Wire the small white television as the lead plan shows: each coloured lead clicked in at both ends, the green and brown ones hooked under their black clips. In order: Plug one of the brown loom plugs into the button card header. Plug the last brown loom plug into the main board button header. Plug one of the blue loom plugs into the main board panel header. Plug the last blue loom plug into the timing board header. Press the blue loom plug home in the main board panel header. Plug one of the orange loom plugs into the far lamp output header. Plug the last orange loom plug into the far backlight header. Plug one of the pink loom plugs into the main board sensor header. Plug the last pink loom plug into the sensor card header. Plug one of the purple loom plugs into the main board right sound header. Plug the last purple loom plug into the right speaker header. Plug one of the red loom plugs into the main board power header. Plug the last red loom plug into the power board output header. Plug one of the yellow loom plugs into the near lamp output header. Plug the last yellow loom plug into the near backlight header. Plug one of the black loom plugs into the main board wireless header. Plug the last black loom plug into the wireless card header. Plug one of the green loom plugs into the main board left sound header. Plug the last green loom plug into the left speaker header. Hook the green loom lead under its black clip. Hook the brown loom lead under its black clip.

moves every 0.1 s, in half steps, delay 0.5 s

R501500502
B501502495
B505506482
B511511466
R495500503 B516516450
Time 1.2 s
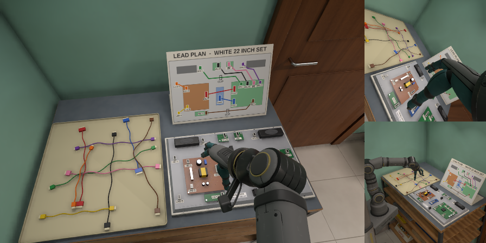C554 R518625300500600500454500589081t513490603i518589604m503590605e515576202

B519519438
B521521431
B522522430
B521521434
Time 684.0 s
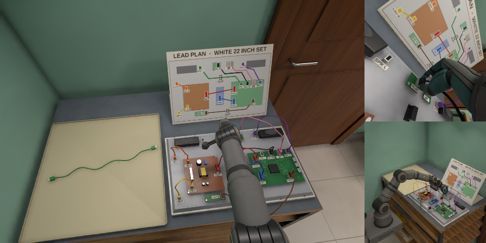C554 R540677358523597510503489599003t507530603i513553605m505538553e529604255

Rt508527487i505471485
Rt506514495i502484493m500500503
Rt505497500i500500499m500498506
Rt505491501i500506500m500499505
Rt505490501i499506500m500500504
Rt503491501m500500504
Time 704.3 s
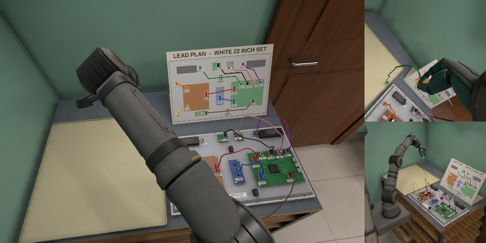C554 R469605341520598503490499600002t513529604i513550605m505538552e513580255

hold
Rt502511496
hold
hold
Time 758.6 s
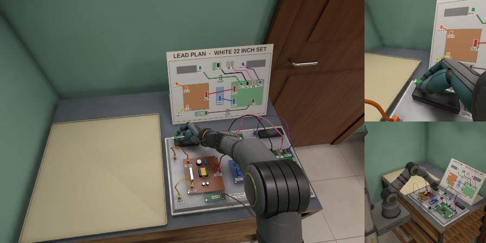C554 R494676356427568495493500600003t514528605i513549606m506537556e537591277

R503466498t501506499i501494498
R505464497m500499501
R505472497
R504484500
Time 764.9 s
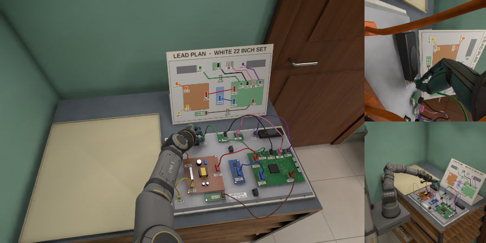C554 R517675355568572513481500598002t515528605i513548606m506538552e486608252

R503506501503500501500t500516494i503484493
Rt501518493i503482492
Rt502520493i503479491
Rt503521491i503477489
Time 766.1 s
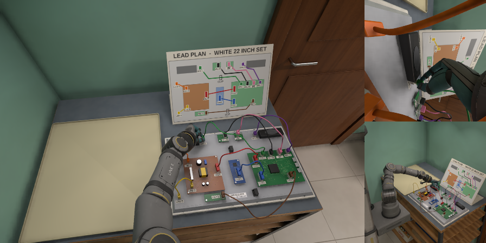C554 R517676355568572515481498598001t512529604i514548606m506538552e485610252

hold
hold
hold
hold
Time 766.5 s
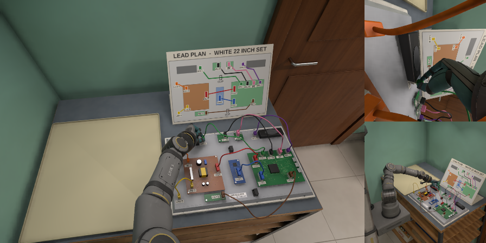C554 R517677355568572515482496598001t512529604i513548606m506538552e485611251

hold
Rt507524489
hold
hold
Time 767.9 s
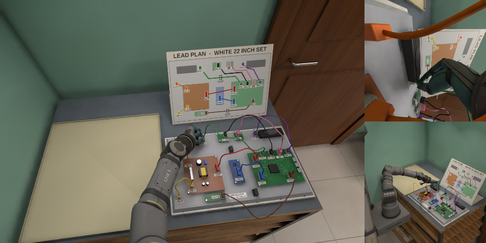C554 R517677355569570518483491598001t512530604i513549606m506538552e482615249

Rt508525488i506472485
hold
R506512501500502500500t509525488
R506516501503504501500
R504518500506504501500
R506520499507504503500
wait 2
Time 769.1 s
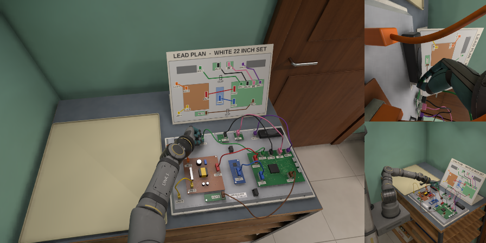C554 R516678355569570520485487598000t515530604i513549606m506538552e481618248

hold
hold
hold
R509510504493500511500
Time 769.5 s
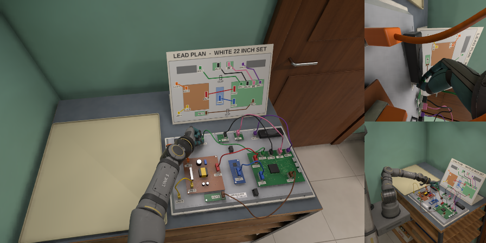C554 R517678355569570520486486598000t515530604i513549606m506538552e481619248

R512508504486500520500
R512508504489502521500t505525489i506471485
R511512503496504512500
R508516502501504506500
R507518500504504502500
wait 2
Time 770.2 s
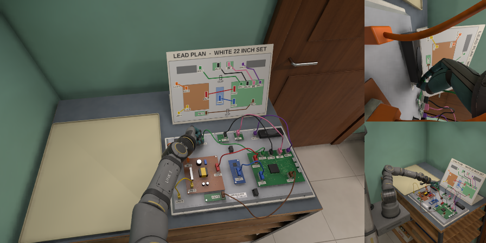C554 R517678355564575518486489598001t516530604i513549606m506538552e482615249

hold
hold
hold
hold
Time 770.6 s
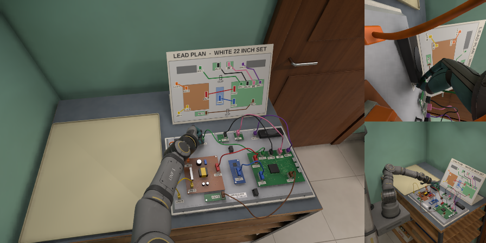C554 R517679355562577517488487598001t515530604i513549606m506538552e483613250

R506504501
R504496500500500500500
R504496500
Rt503525488
hold
R502500499
hold
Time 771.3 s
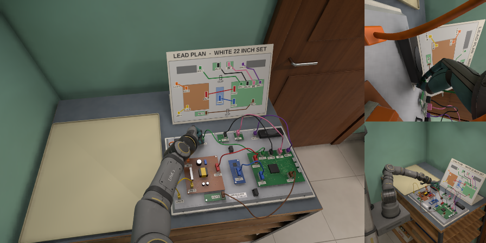C554 R517679355562577517489487598001t516530604i513549606m506538552e483612250

hold
Rt501514495i503484494
Rt500499500i500499500
Ri500501500
Rt500498500i499501500
Rt500498500i499501499
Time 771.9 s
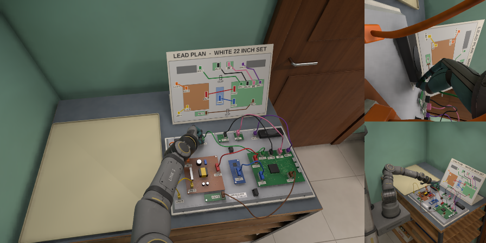C554 R517678355562577518488487598001t517530604i513549606m506538552e483612250

Rt500497500i499502499
Rt499495500i500505499m500498503
Rt498497500m500499506
Rt497498500i500503500m500499504
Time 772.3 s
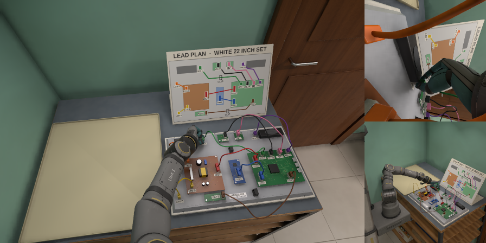C554 R517678355562577518488487598004t516528605i513551606m506538552e483612250

Rm500500506
Rt498500500i500499500
hold
Rm499500502
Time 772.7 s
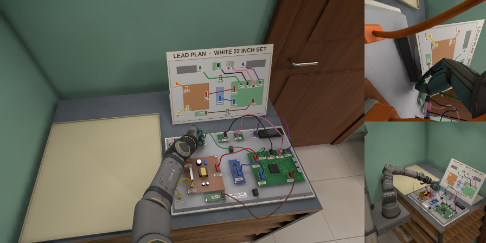C554 R517678355562577518489487598009t516524605i513555605m506536555e483612250

hold
Rm500501502
Rm500501501
hold
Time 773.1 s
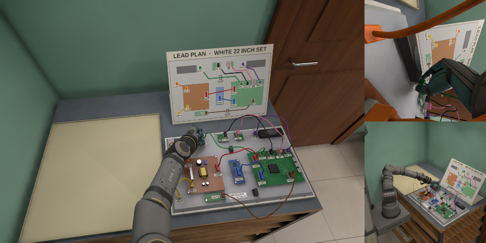C554 R517678355562577518489487598010t513523605i513555605m505536561e483612250

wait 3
R502494499
R503488498
R502482496
R502482496498500501500
R503484498491500505500
R504486500484500512500
R507488503477500516500
R505488504475500517500
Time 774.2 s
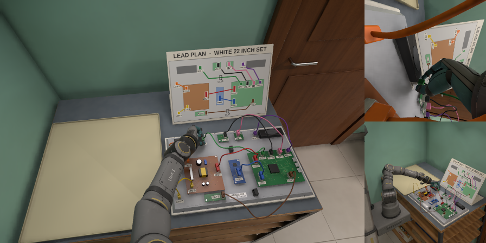C554 R517677354562577518489487598010t513523605i513555605m505537562e483611249

R502490503
R501494502491500508500
hold
hold
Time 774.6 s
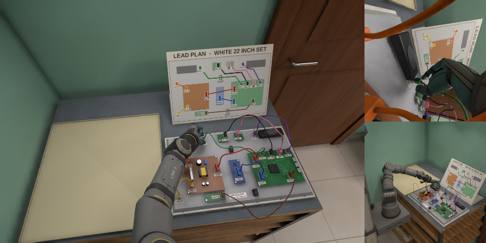C554 R517675354559580514489491599010t513523605i513555605m505537562e488604252

R503498501
hold
Rt500505500i500495500
hold
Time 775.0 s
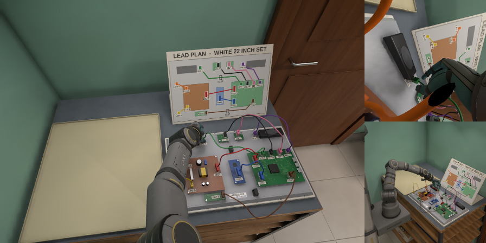C554 R517674354553584506489499599010t513523605i513555605m505537562e492599255

Rt500505500i500495500
Rt500505500i501494500
Rt500505500i501495500
Rt500505500i501494500
Rt500505500i501494500
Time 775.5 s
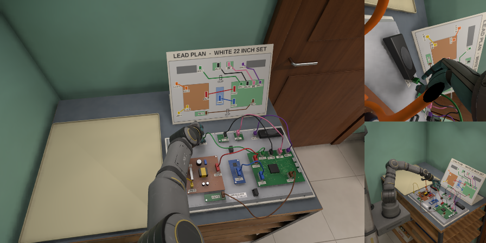C554 R517674354553585506489500599009t513524605i513554605m505537562e493598255

Rt500505500i501494499
Rt500507500i501493498
Rt500506499i500496499
Rt501511496i501489496m500500499
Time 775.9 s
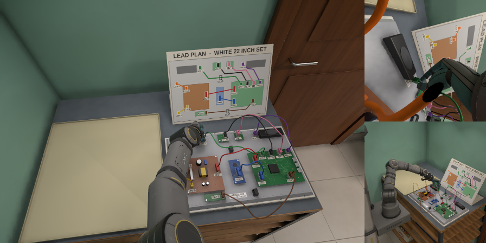C554 R517674354553585506489500599000t513531605i514547606m505537562e493598255

Rt503518494i503482493m500500497
Rt503521491i504479490
Rt503521492m500500497
Rm500500497
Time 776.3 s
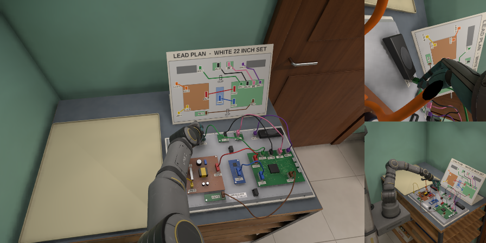C554 R517673354553585506489500599000t512533606i514544606m505537562e493598255

hold
Rm500500497
hold
hold
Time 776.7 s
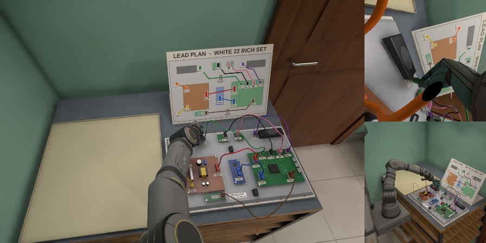C554 R517673354553585506489500599000t510536605i515538604m505537560e493598255

Ri502489494m500500498
Rm500500498
Rm500500498
Rm500500498
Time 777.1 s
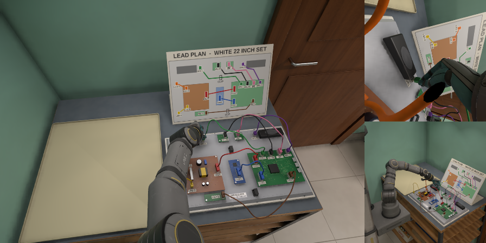C554 R517674354553585506489500599000t507540603i516535602m505537557e493598255

Rm500500498
hold
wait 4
R501500502
R499500503t507509497i501494497m500500501
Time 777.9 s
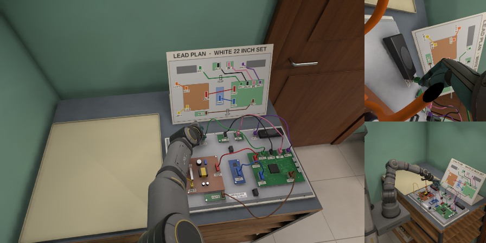C554 R517674354553585506489500599000t507540603i516535602m505538554e493598255

R498500504t506496500i499507501m500501503
R498500504t506487501i497517503m500499504
R499500506t506486501i497517502m500499507
R501500506m500499506
Ri499507501m500499504
Rm500500501
Rm500500501
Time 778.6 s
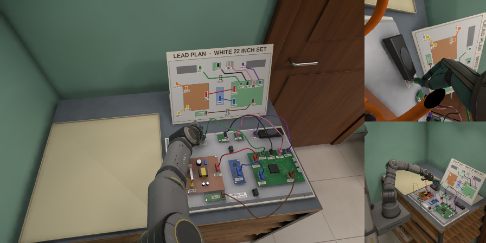C554 R517674354553585506489500599000t507539603i515537603m505538555e493598255

hold
hold
hold
hold
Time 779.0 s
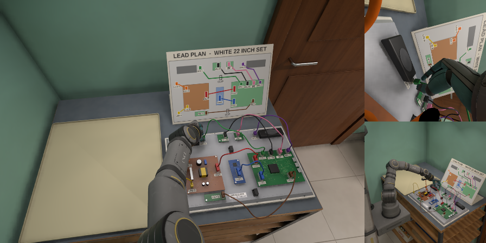C554 R517674355553585506489500599006t513526604i513553605m505537562e493599256

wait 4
R505498504
R507498507
R510498508
R510498508
hold
hold
hold
Rt500502500i500497500
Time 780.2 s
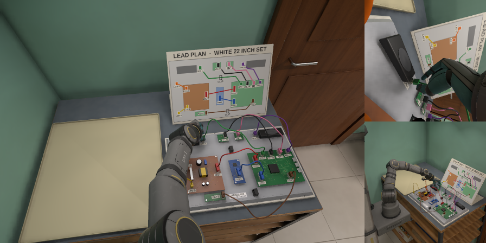C554 R517674356553585506489500599007t513525604i513553605m505537563e493599256

Rt500504500i500495500
Rt500504500
Ri500498500
Rt500507498i501492497m500500499
Rt500501500i500499500
Rt501504499i501495499
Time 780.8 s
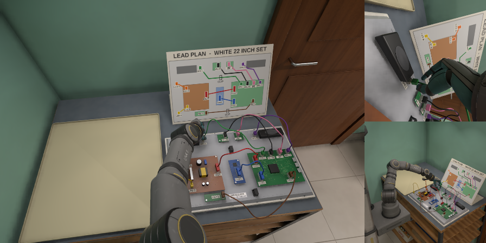C554 R518673356553585506489500599005t513526604i513552605m505537563e494599257

Rt501510496i502490496m500500498
Rt502516493i503484492m500500497
Rt501513495i502488494
Rt500511497i501490496m500500497
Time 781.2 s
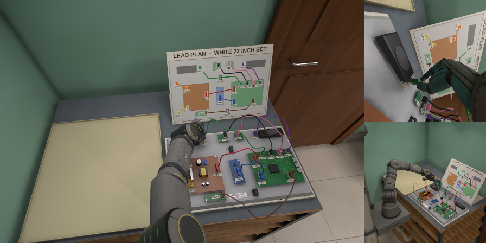C554 R518673356553585506489500599000t513530604i514547605m505537563e494599257

Rt500509497
Ri502491497m500500497
Rt500505498i501494498
Rt500503499i500496499m500500498
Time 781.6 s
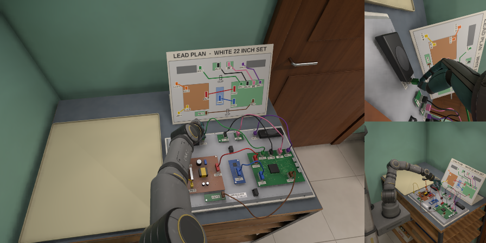C554 R518673356553585506489500599000t513533603i515544604m505537560e494599257

Rt500502499i500498499m500500498
Rt500501500i500499500m500500499
Rt500501500m500500501
Rt500500501i500501500m500500502
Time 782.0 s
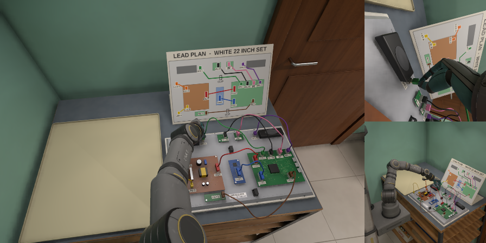C554 R518673356553585506489500599000t513534603i514543604m505537557e494599257

Rt500501500m500500503
Rm500500503
Rt501500500
Rm500500502
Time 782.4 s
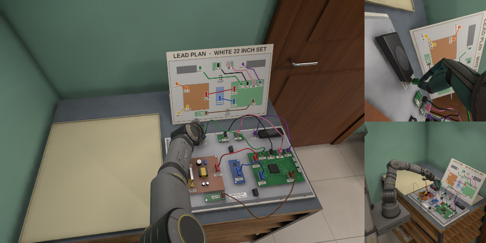C554 R518673356553585506489500599000t513533604i514543604m505537555e494599257

Ri500499500
hold
R503502501m500500501
R503504501
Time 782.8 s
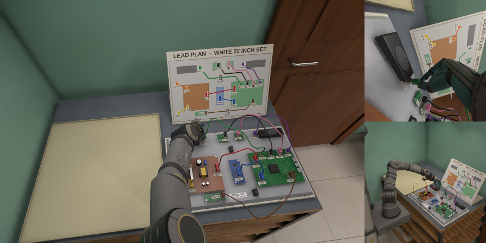C554 R518673356553585506489500599000t512532604i514545605m505537558e494599257

R503506501
R503506501m500500501
Ri500500501
R503506501
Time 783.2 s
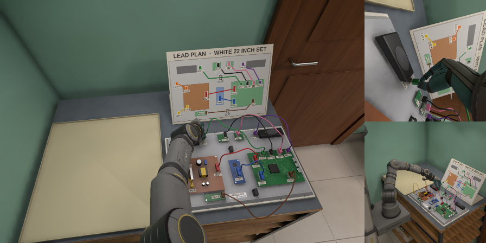C554 R518673356553585506489500599000t512532604i514545605m505537560e494599257

Rt501500500
Rt501501500i500499499
hold
hold
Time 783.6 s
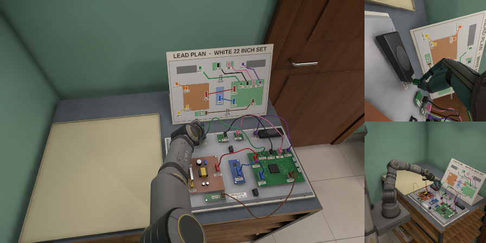C554 R518674356553585506489500599000t512532604i514545605m505537560e494599257

Ri500499500
hold
hold
hold
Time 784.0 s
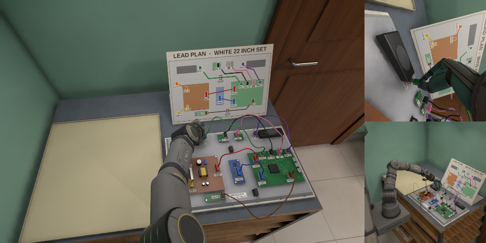C554 R519674356553585506489499599000t511532604i514545606m505537561e494599257

hold
hold
R499502498
hold
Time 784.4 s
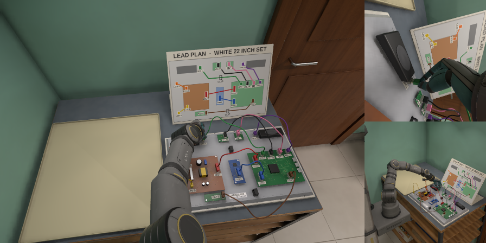C554 R519674356553585506489500599000t511533604i514545606m505537561e494599257

R495504496
hold
R495504496
R498506497
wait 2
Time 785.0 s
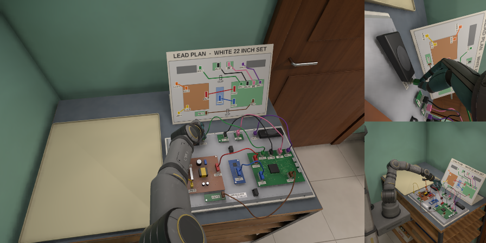C554 R518674356553585506489499599000t511533604i514545606m505537561e494599257

hold
hold
hold
hold
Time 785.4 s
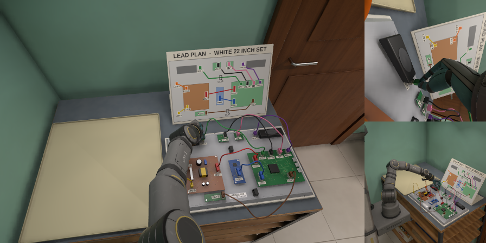C554 R517674356553585506489499599000t511533604i514545606m505537561e493599257

R503506498
R503508498
hold
R505510497
R505512497
hold
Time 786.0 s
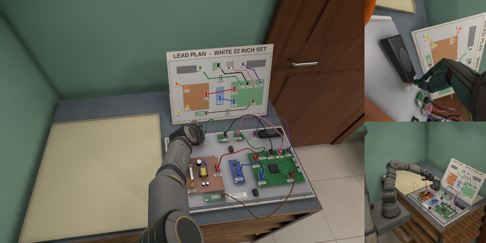C554 R517674356553585506489499599000t511533604i514545606m505537561e493599257

R503512498
hold
hold
hold
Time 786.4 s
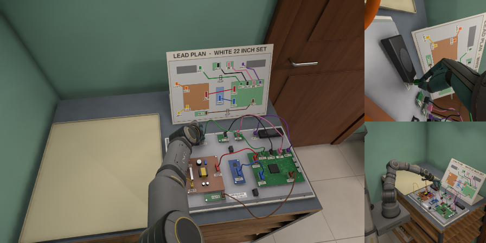C554 R517675355553585507489499599000t511533604i514545606m505537561e493599256

hold
hold
R506512499502500499500
R508514498506500501500
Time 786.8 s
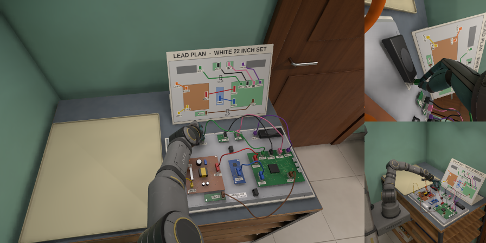C554 R517675355553585507489499599000t511533604i514546606m505537561e493600256

R508516498508500502500
R508518498510500501500
R508520498
R505520497
R506516499
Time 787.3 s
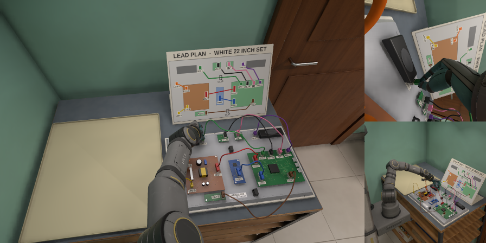C554 R517675355553585507489499599000t511533604i514546606m505537561e492600256

hold
hold
hold
hold
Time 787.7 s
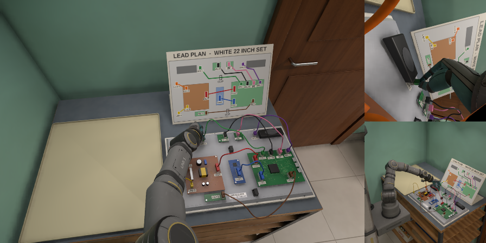C554 R517676355552584512489493599000t511533604i514546606m505537561e490601254

hold
hold
R504506500500500500500
R503500498
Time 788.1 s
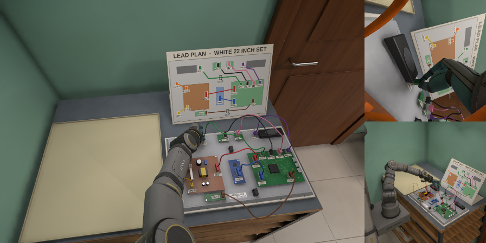C554 R517676355552584513488492599000t511533604i514545606m505537561e490602254

R503498498
hold
hold
hold
hold
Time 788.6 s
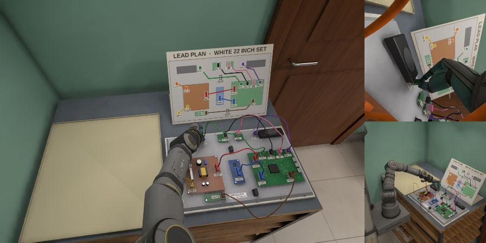C554 R517676355552584513488492599000t511533604i514545606m505537561e490602254

Rt501497500i500502500m500500501
Rt501494501i500506500
Rt500492500i499508499
Rt500494500i499508499
Ri499507500
Ri499503500
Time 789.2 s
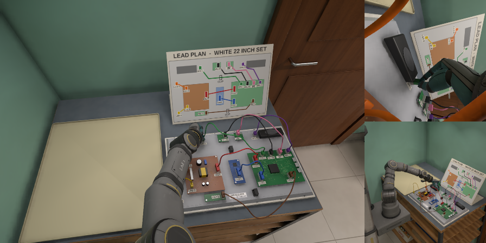C554 R517675355552584513488492599000t512533604i514546606m505537561e490601253

Ri500500501
Ri500499500
hold
hold
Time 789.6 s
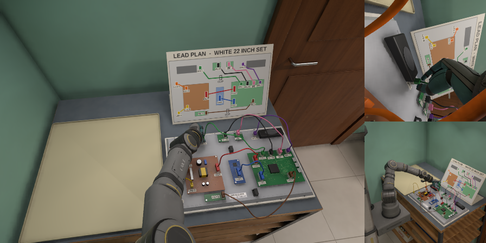C554 R517676355552584513488492599007t512525604i513554605m505537562e490601253

R496490500t500499500i500501500
R490478499
R483462499498500504500
R480452498494500509500
R477442500487500513500
R476434499484500517500
R485424498486500523500
